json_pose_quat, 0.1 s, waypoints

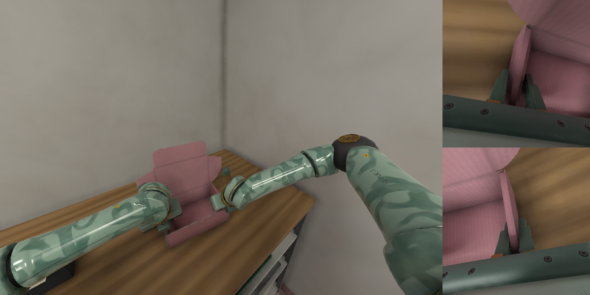R 563 -241 29, 65 0 -76, 0 -100 0, 10. L 565 -38 35, 46 -8 -88, 1 -100 10, 26. Base. Camera 174 -43 484, 79 -42 -44, -47 -88 0
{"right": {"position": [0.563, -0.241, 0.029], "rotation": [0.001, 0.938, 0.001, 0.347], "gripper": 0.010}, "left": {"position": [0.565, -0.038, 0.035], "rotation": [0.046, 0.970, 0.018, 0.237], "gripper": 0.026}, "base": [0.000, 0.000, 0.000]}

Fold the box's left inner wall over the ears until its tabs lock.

{"right": {"position": [0.565, -0.241, 0.021], "rotation": [0.002, 0.934, 0.005, 0.356], "gripper": 0.009}, "left": {"position": [0.565, -0.034, 0.029], "rotation": [0.020, 0.971, 0.013, 0.239], "gripper": 0.018}}
